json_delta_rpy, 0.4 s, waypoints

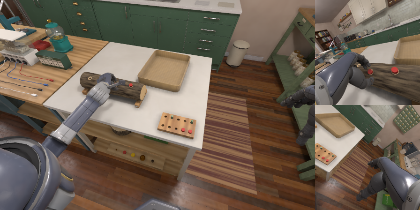R 402 -258 364, 0 0 -100, 100 0 0, 96, tips 15 -12 123, 21 106 124, 4 106 125, -13 107 122, -28 104 102. L 619 412 136, 53 0 -85, -69 -58 -43, 35, tips 15 -22 124, 23 -72 125, 7 -72 125, -10 -41 66, -21 -39 59. Camera 107 21 670, 62 18 -77, 27 -96 0

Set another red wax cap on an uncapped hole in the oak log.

{"right": {"position": {"x": 0.1, "y": -0.2, "z": 0.1}, "rotation": {"roll": 0.0, "pitch": -0.1, "yaw": 0.0}}, "left": {"position": {"x": -42.0, "y": -130.5, "z": -4.6}, "rotation": {"roll": 4.2, "pitch": 10.3, "yaw": -21.3}, "thumb": {"thumb_x": 0.2, "thumb_y": 0.3, "thumb_z": 0.0}, "index": {"index_x": 0.0, "index_y": 0.1, "index_z": 0.0}, "middle": {"middle_x": 0.0, "middle_y": -0.4, "middle_z": -0.1}, "ring": {"ring_x": 0.0, "ring_y": 0.0, "ring_z": -0.2}, "little": {"little_x": 0.4, "little_y": -0.1, "little_z": 0.3}}}
